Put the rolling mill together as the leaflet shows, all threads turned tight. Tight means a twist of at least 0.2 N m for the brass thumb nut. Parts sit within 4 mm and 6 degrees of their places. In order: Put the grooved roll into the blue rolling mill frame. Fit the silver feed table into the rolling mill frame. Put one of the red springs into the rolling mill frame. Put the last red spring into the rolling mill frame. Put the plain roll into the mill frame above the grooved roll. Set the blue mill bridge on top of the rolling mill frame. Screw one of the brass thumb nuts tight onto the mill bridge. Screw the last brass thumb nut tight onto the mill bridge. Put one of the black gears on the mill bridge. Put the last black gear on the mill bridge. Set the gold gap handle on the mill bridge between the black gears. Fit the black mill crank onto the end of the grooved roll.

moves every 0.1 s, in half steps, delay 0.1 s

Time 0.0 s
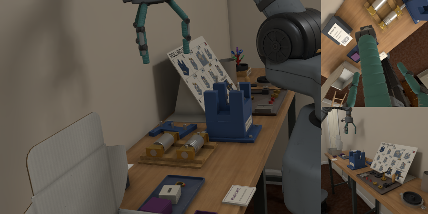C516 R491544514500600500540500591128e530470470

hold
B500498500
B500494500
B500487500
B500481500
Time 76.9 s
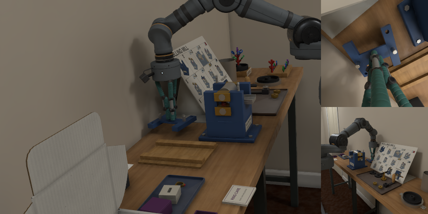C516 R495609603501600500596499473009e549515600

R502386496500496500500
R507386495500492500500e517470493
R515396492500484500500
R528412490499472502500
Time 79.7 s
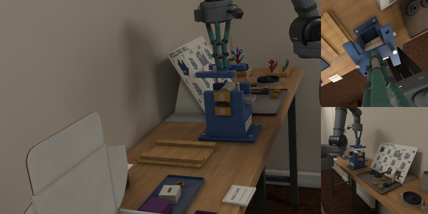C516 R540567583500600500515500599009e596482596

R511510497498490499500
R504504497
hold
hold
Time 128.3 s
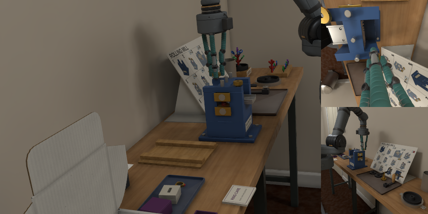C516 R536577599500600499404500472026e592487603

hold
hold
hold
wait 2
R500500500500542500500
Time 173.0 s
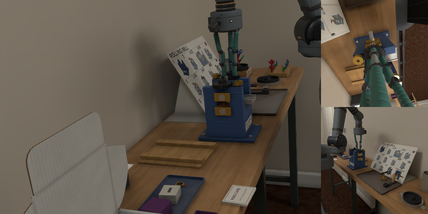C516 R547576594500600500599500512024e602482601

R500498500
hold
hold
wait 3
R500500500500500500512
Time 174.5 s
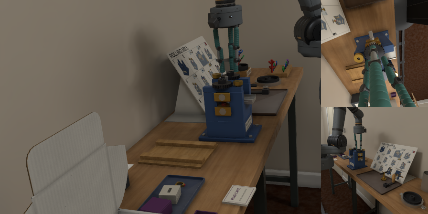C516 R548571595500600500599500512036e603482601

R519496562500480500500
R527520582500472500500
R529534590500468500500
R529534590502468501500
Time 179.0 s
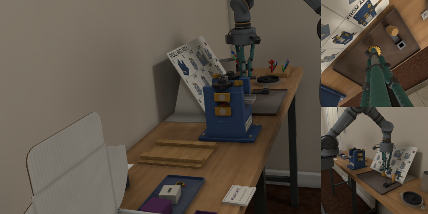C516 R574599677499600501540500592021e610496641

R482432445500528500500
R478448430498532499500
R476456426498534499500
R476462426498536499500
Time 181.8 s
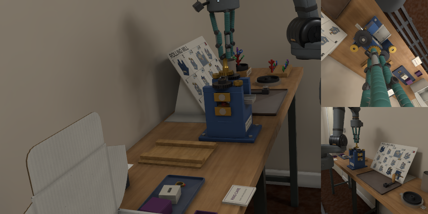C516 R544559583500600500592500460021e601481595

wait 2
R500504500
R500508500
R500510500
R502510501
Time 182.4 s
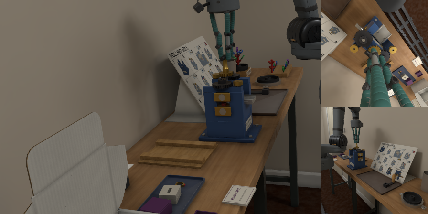C516 R544560583500600500592500460021e601481595

R500510500
R500510500
R500510500
R500508500
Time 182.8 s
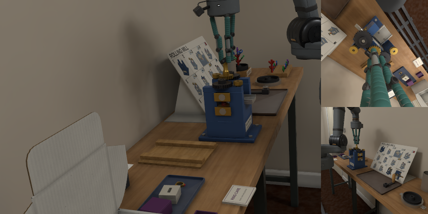C516 R544562583500600500592500460021e601481595

R500508500
R500510500
R500510500
R500508500
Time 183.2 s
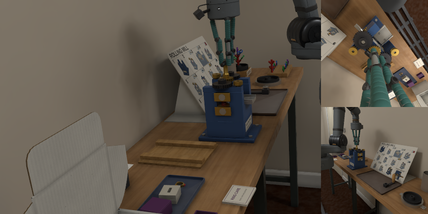C516 R544565584500600500592500460021e601481595

R500504500
R500498500
hold
hold
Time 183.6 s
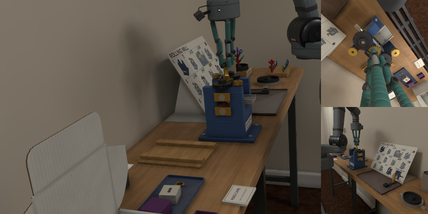C516 R544565583500600500592500460021e600481595

hold
hold
R500500500
R500500500500500500527
hold
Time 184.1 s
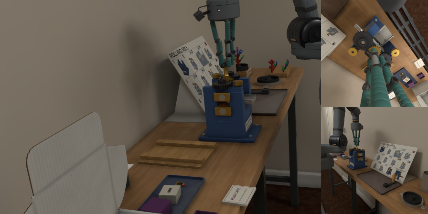C516 R544565583500600500592500460021e600481595

hold
hold
hold
hold
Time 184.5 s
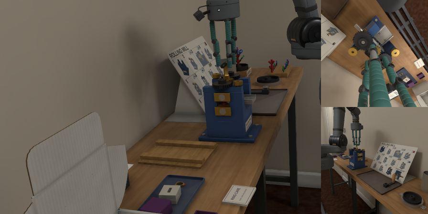C516 R544565583500600500592500460045e600481595

hold
R502488501
R502470501
R503450506
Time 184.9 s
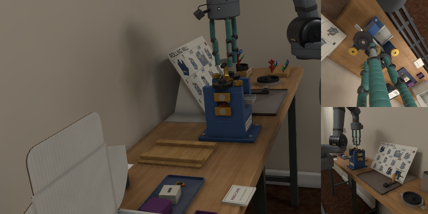C516 R544563584500600500592500460048e601481595

R508438515
R520464540
R534506568
R542534583
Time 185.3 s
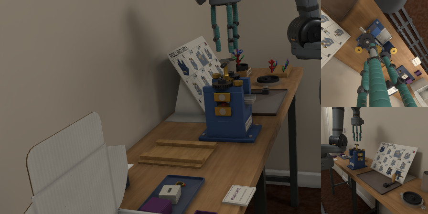C516 R547555590500600500592500460048e605480597

R544540587
R544538587
R543538586
R544538587
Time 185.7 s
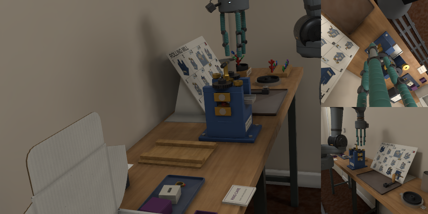C516 R557563609500600500592500460048e614480603

R543538586
R544538584
R543538586
R543538586
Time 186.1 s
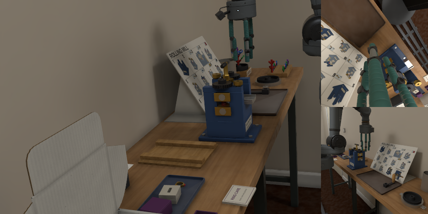C516 R567572627500600500592500460048e619480608

R544538584
R543538586
R543538586e507510547
R543538586
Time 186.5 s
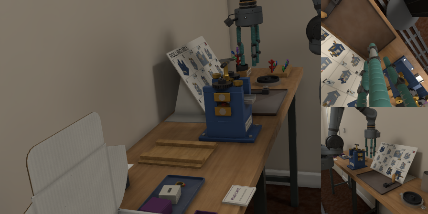C516 R576580646500600500592500460048e620481615

R545538585
R543538586
R541538585502500501500
R543538586
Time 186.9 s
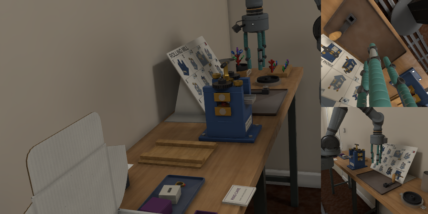C516 R586589665500600499592500460048e620484627

R544538584
R543538582502500501500
R538534574
R526532554
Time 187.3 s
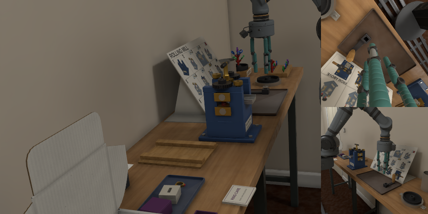C516 R595598683500600499592500460048e621490640

R514532530
R503520511
R501506503
hold
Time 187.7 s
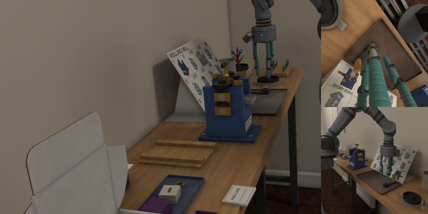C516 R598603689499600500592500460048e621495647

hold
R498510499501500498500
R497522496503502499500
R497532496503502499500
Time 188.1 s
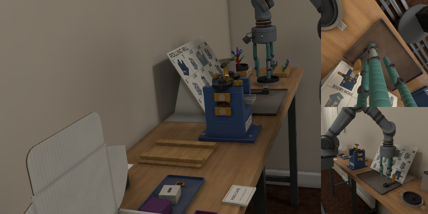C516 R598605689500600500592500460048e621495647

R501538498
R500540500
R500540500
R498536499
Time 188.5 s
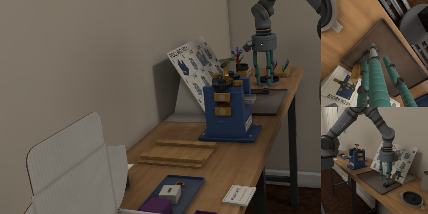C516 R598613688501600501591500459048e619498650

R500532500
R500522500
R500516500
hold
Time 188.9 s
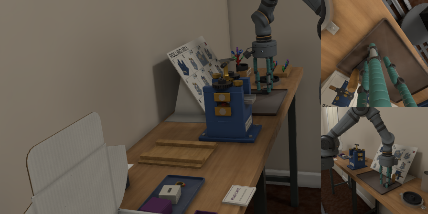C516 R598619689500600501591500459048e617501653

hold
hold
R500500500500500500460
R500500500500500500460
R500500500500500500460
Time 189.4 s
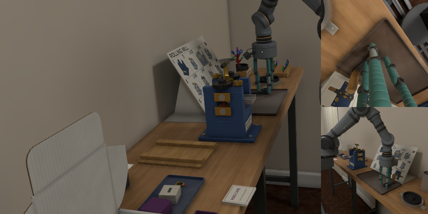C516 R598620688500600501591500459048e617502654

R500500500500500500460
R500500500500500500464
hold
hold
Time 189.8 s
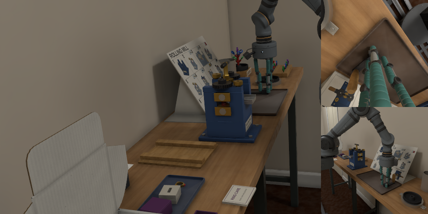C516 R598620688500600501591500459034e617502654

hold
R501490498
R501472498
R494456490495504497500
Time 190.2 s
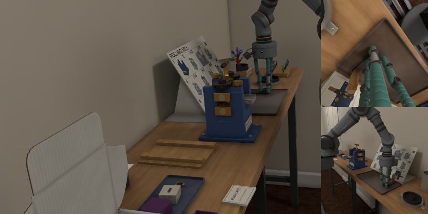C516 R598619688501600501591500459034e617501653

R485448472481514492500
R475454453470524489500
R467470437460532486500
R463480428453536482500
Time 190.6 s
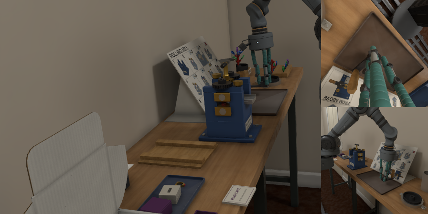C516 R595609682505599488587490451034e614499651

R461482428453536482500
R461482428453536482500
R462482426452536484500
R462480426452538484500
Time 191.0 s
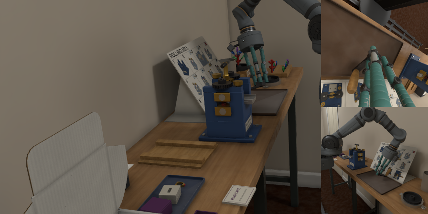C516 R587605667510587452568459439034e605509659

R461478425452538484500
R460478427452536484500
R459478428452536484500
R461478429453536482500
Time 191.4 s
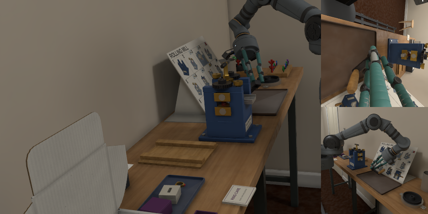C516 R578600651502563423544430444034e600521665

R461478432453536482500
R460476431453538482500
R459476433453536482500
R459478433453536482500
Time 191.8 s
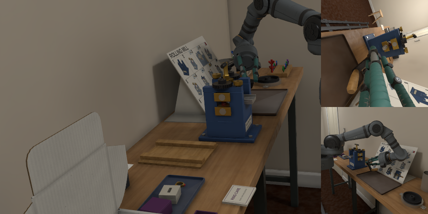C516 R569596635485532407519408465034e599529669

R459482433453536482500
R465502438463530485500
R474536450480518491500
R481548458491508495500
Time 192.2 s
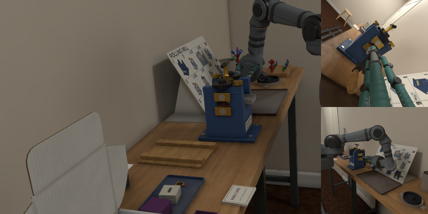C516 R560593621463503407502400496033e597536670

R485532465
R490512472
hold
hold
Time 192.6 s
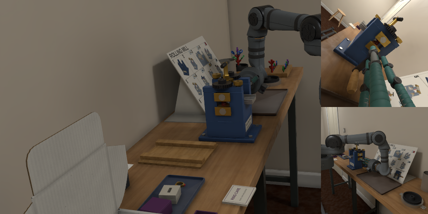C516 R556600613459500409500400500033e593543670

hold
hold
hold
R497498496497498501500
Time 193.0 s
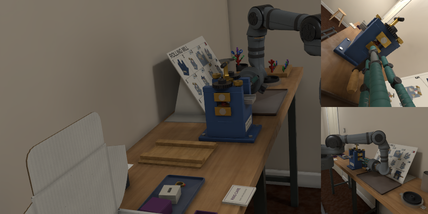C516 R556600613460501409500400499033e593542669

R494498494
R493498492498498499500
R494500490
R497500489
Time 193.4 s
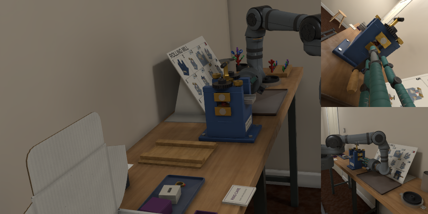C516 R555600612461500408499400501033e591543669

R497498489
R496498491
R496500491
R496500491
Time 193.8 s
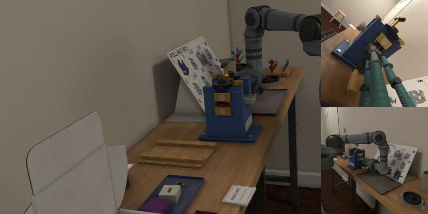C516 R554600610461500408499400501033e590543668

R496498491
R497498489
R497500489
R496500491
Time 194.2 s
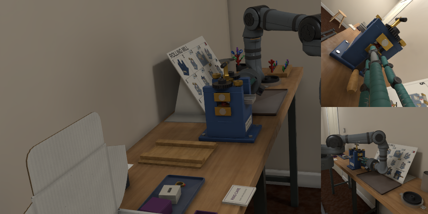C516 R553600607461500408499400501033e588542667

R496498491
R496498491
R498500492
R498500495
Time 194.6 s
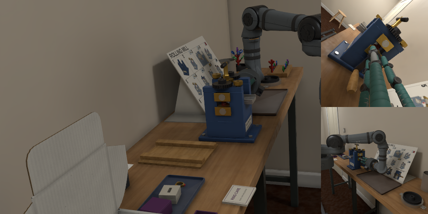C516 R553600606461500408499400500033e587542666

R500500500
hold
hold
hold
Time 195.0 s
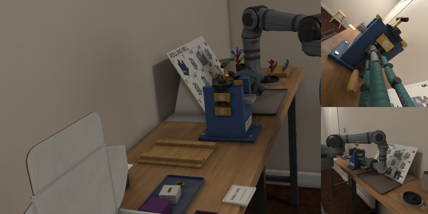C516 R553600606461500408499400501033e587542666

hold
hold
R501500498500500500519
hold
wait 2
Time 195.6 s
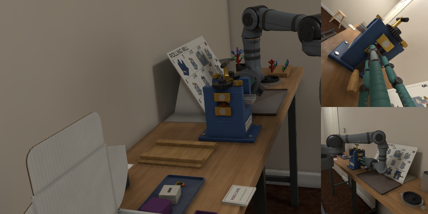C516 R553600605461500408499400501042e587542666

hold
hold
R502498508
R510496524
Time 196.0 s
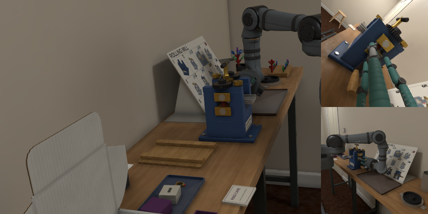C516 R553600606461500408499400501053e587542666

R519490542503500499500
R525478556508500498500
R527462564514500496500
R527442564518500491500
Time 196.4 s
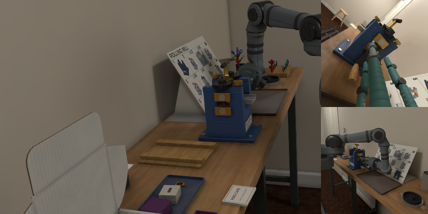C516 R557596616461504408498400496053e593539669

R525430556524500490500
R520424544526500489500
R514426533527498487500
R511432526526498489500
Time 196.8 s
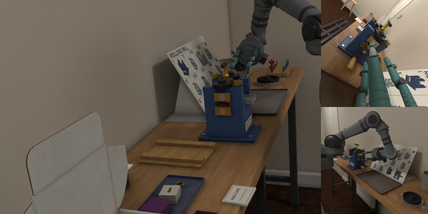C516 R562581627461525411489403477052e603517665

R507444517523498492500
R505458512514500494500
R501476507509500496500
R498490504
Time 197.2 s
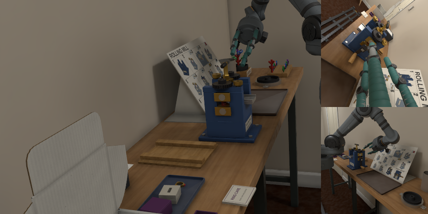C516 R564570631464541417483409462053e608501654

hold
R501500498497498501500
hold
R500500500
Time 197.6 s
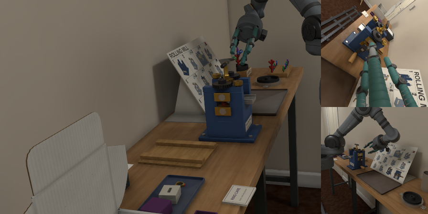C516 R564569631465542416483409462053e608500652

hold
hold
hold
hold
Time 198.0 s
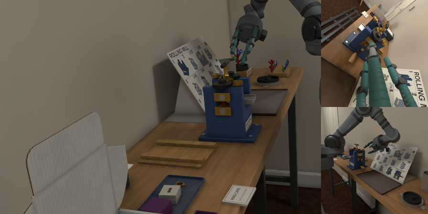C516 R564569631465542416483409462053e608500653

hold
hold
hold
hold
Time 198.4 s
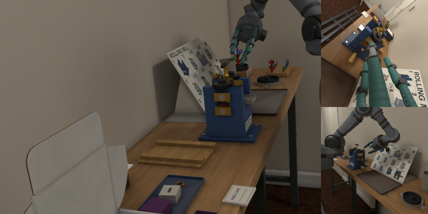C516 R564569631465542416483409462053e608500653

done
